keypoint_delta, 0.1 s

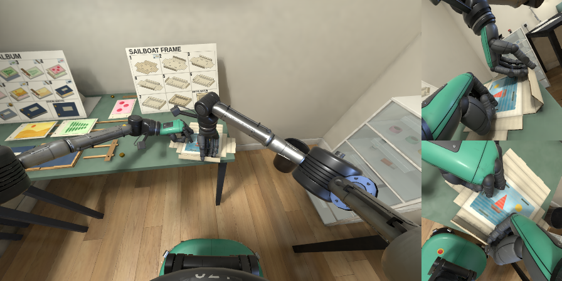R -32 465 298, -7 77 -64, 7 64 76, 0, tips 15 39 123, 19 51 124, 4 52 123, -12 51 122, -28 52 109. L -91 480 393, 54 84 3, -82 53 -23, 0, tips 21 -44 80, 17 -49 125, 6 -44 74, -10 -40 66, -23 -39 59. Base. Head 1 41. Camera 491, 0 77 64, 100 0 0

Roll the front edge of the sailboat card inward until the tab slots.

R502514516497475479498479475t503525488i501487494m500497498r500494497l500500500 L502512501498502497498502497t500500500i500502499m500500500r500500500l500500500 B500500500 E500500
